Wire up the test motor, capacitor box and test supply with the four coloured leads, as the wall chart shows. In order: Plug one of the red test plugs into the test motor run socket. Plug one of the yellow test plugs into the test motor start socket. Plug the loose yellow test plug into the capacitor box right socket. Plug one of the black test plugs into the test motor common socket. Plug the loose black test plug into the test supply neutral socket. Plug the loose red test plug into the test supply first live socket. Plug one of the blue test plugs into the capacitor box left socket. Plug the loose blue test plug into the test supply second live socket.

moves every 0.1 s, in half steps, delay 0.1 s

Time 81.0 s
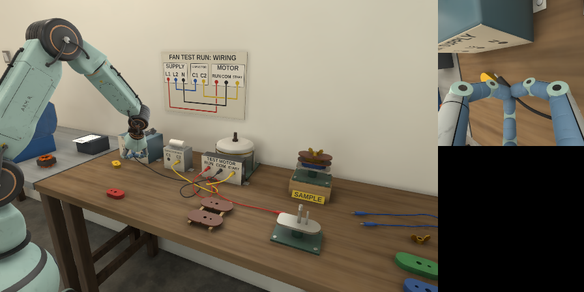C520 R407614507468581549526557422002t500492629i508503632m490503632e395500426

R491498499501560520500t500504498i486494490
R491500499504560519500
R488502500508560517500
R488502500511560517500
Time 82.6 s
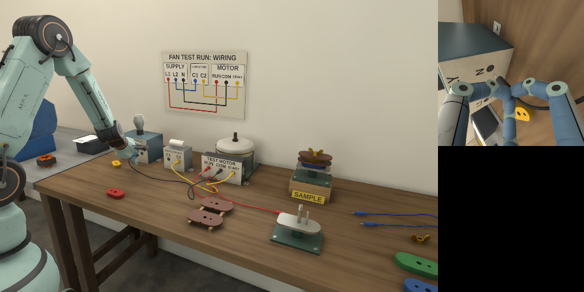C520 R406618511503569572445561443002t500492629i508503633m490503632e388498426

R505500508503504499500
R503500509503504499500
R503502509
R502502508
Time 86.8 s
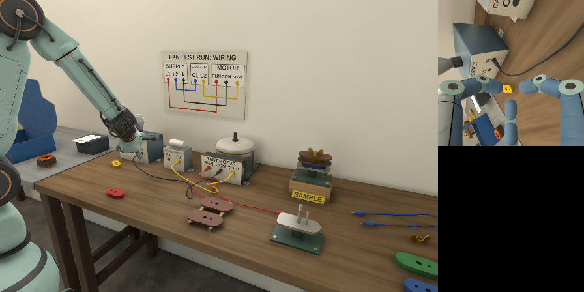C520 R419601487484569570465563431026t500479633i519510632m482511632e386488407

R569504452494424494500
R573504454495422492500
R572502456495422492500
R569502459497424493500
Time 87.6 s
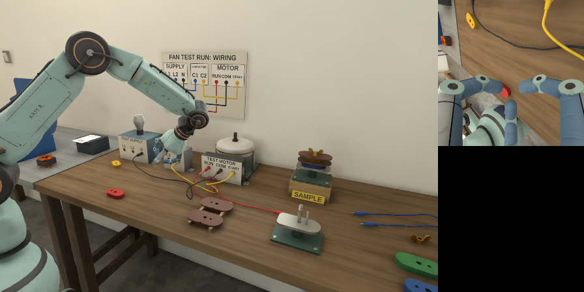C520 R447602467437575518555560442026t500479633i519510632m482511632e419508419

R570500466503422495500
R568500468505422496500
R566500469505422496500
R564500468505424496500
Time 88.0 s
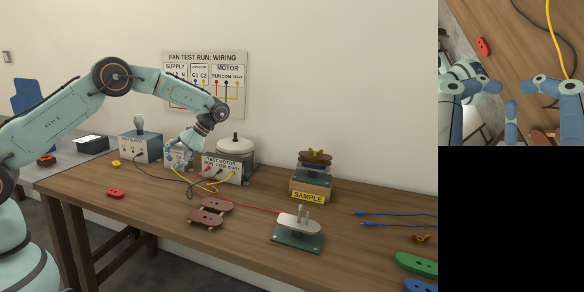C520 R463602458439578483579559484026t500479633i519510632m482511632e429523425

R564500468506422499500
R564502468504422501500
R566502469506420502500
R564500468506420502500
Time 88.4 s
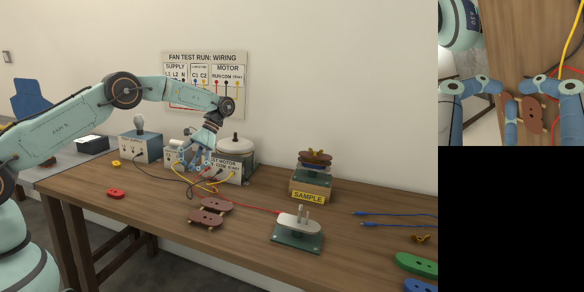C520 R478602449457579457575558532026t500479633i519510632m482511632e433532429

R564500468506420502500
R565500470506422502500
R565502470505422503500
R565502470502422504500
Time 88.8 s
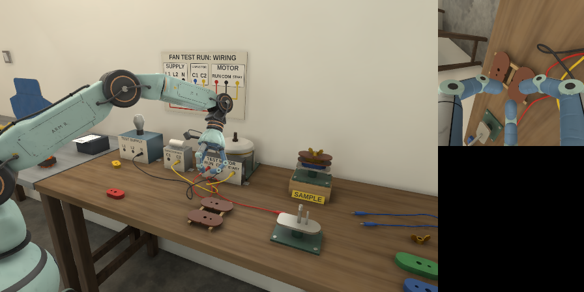C520 R493603441485581443542557570026t500479633i519510632m482511632e432531430

R565504470502420504500
R566504471502418504500
R567506474502420504500
R570508476501420506500
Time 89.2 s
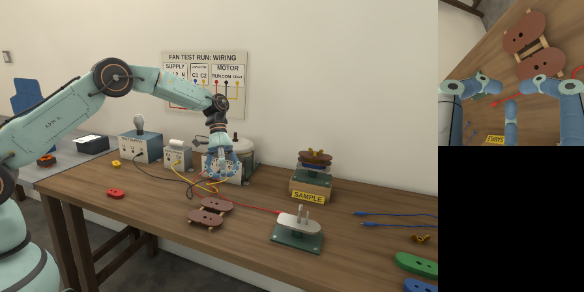C520 R508603434515582444494557582026t500479633i519510632m482511632e429523427

R572510478500422507500
R574512481498420506500
R575516484499420504500
R576524485499420504500
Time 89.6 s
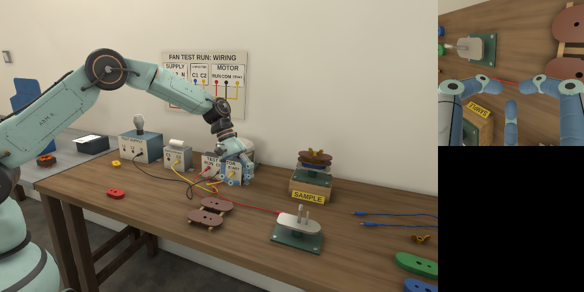C520 R525606429539583460447556564026t500479633i519510632m482511632e428518421

R575532487498426503500
R570542491497440501500
R557548494500458500500
R541550496500478500500
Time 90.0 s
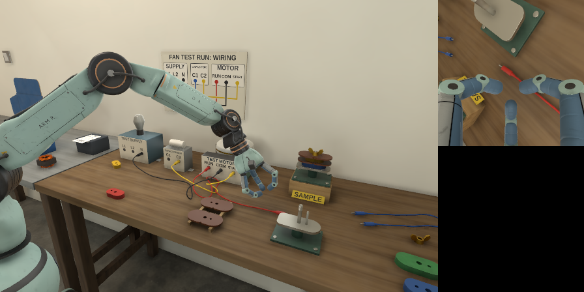C520 R541613427551584480422555530026t500479633i519510632m482511632e434520415

R524540499
R511520502
hold
hold
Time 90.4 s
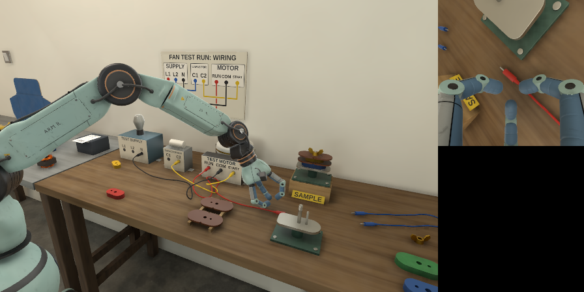C520 R546620426552584483420555526026t500479633i519510632m482511632e439526414

R508510498
R517522496503502499500
R519526496
R516524498500502500500
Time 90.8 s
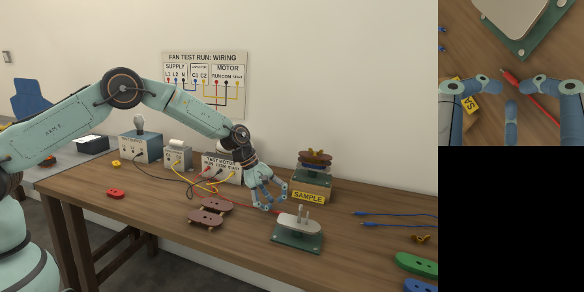C520 R548623426552584483421555527026t500479633i519510632m482511632e441529414

R511524498500502500500
R508524498
R506520499
R502514501
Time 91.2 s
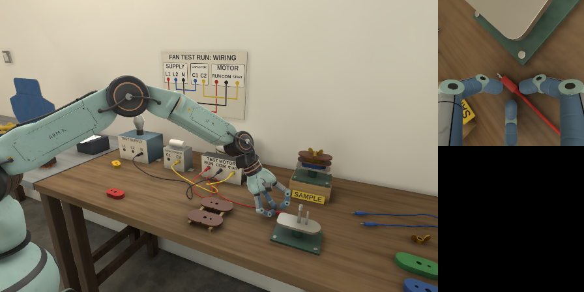C520 R550628425552584483421554528026t500479633i519510632m482511632e444534414

R499512502
R498510499
hold
R501506498i500502501
Rt500505500i496499501m504499501
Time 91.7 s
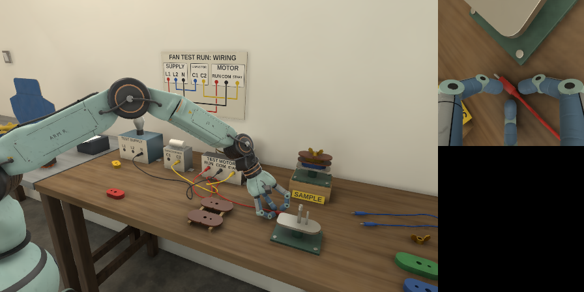C520 R550630425552584483421555528026t500479633i518509632m481510632e444535414

hold
Rt500505500i496499500m504499500
Rt500504500i495499500m505498500
Rt500504500i495499500m505498500
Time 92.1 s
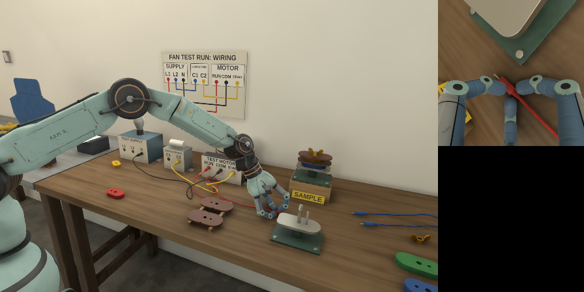C520 R550630425552584483421554528017t500484633i515507632m485508632e444535414

Rt500504500
Rt500499500i495499500m505498500
Ri496498500m504498500
Ri500501500m502499500
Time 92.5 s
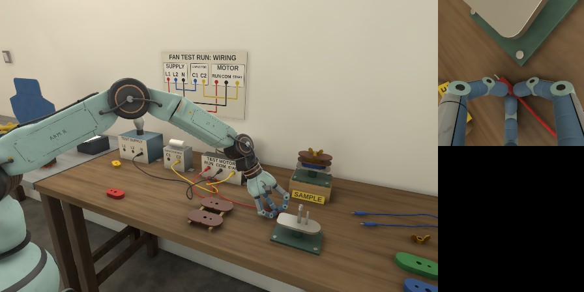C520 R550630425552584483421555528009t500486633i511506633m490506633e444535414

Rt500503499i498500498m502499498
Rt500505498i496499497m504498497
R500504500
Rt500502499m504498497
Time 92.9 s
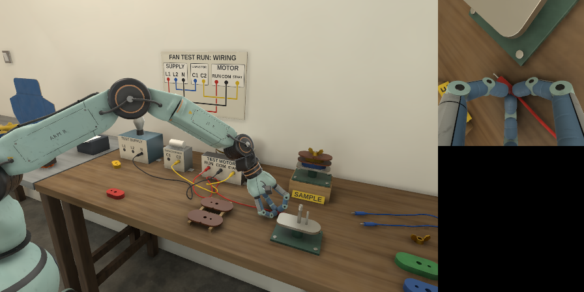C520 R550630425552584483421555528007t500488631i511505632m491505633e444535414

Ri495499497
Rt500500501
hold
hold
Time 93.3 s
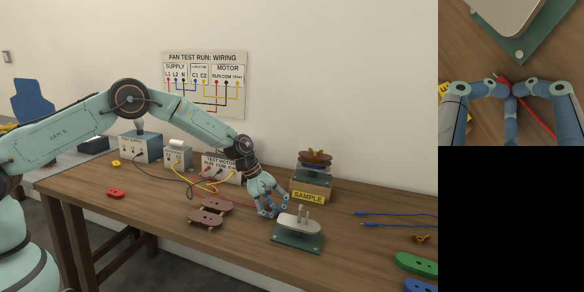C520 R550630425552584483421555528006t500489630i510505632m491504632e444535414

R500496500
R499488502t500502500i493497495m507497494
R496468499i492497495m508497494
R492450495t500505498i492496494m508496494
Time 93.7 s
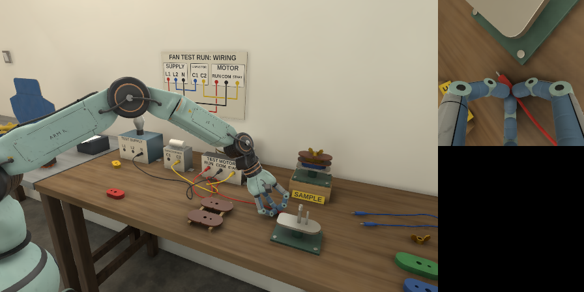C520 R550628425552584483421555528005t500489631i510505632m491504632e444534414

R480426487i491496494m509496494
R467412481t500505497i490495493m510495493
R449404476t500504498i489495493m511496493
R434404469t500504498i488495492m512495492
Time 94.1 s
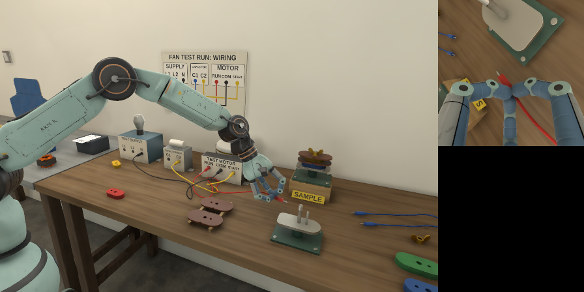C520 R545612422552584483421555528002t500492629i509504632m491503632e438523412

R425408465500500500500t500505498i488495491m513495491
R417414465i487494490m513494490
R409420467
R404428471m514494490
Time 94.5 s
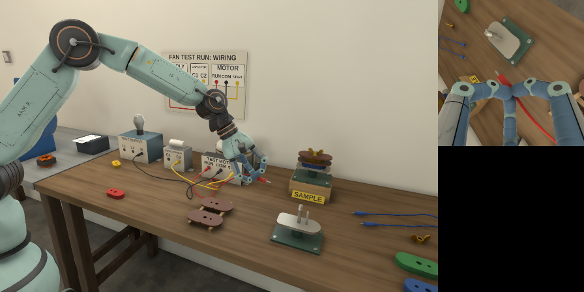C520 R528592415553583484422555528002t500493629i509504632m491503633e420504407

R398432477
R393436481
R392446490
R386452500501500503500
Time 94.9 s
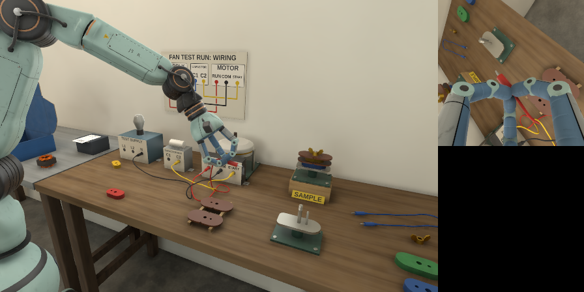C520 R506578411553583483422555528001t500493630i509504633m491503633e398490402

R381460511501494503500
R382468521499488502500
R388478530498484499500
R420488524500486500500
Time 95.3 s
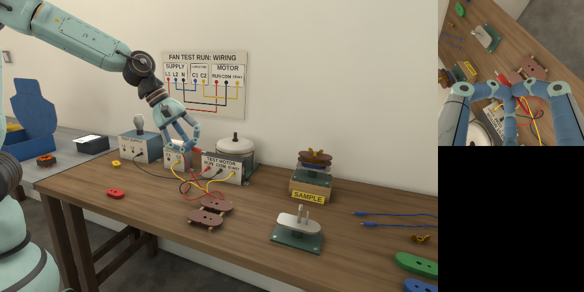C520 R481569414554583487420556523001t500493630i509503633m491503633e374484395

R464496512t500506497i486494489m514494489
hold
hold
hold
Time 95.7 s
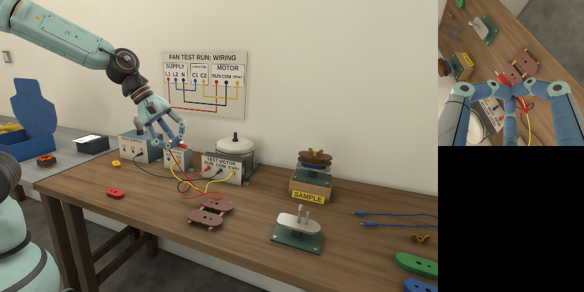C520 R473568417555583489419556519001t500493630i509504633m491503633e365483391

R495502523500496500500
R489506550500492500500
R476508573500486500500
R459508585498482499500
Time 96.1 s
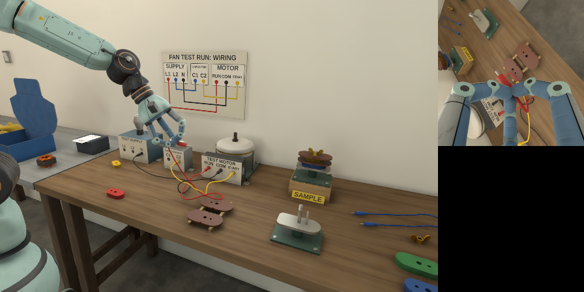C520 R472569424555583491419556516001t500493630i509504633m491503633e366483391

R434508591499478497500
R416506589501474498500
R404502581501470498500
R397502574501468498500
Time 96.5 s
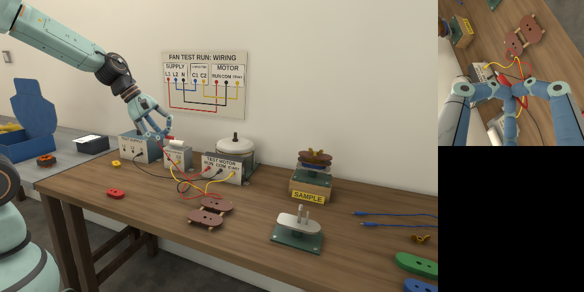C520 R457570444558582500418558501001t500493630i509504633m491503633e366482387

R394502567503468499500
R392504563502468501500
R390506560500464500500
R391508558501462498500
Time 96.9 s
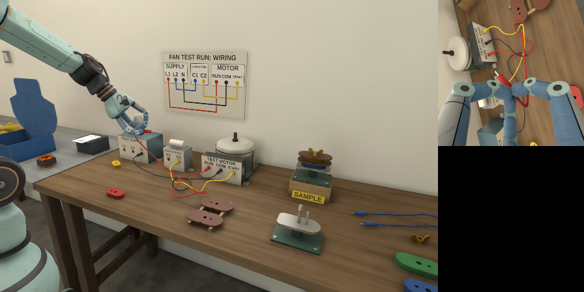C520 R434571459557581514422559482001t500493630i509504633m491503633e367482378

R391512558501462498500
R388516558501460498500
R390520560503456499500
R390526560503454499500
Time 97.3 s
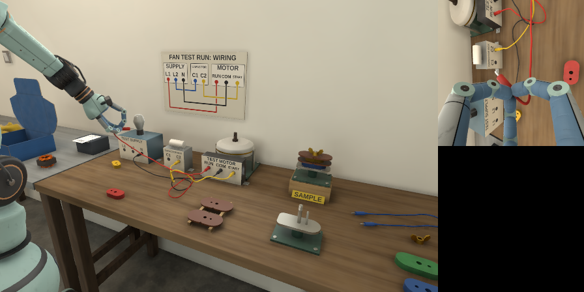C520 R410573473553579531432562460001t500493630i509504633m491503633e373482375

R396532561503454499500
R401540567503454499500
R409550574504452498500
R418558578504454498500
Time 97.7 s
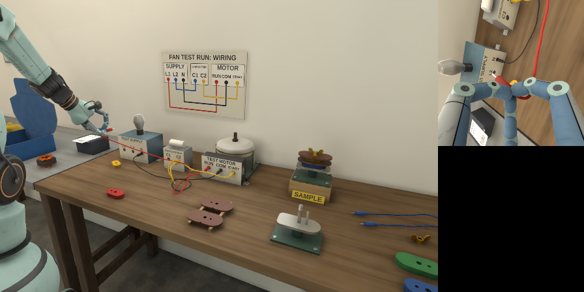C520 R388580487541577548450564441001t500494630i509503633m492504633e377483384

R433568581503462499500
R450578584502472501500
R475588582502484501500
R499596578
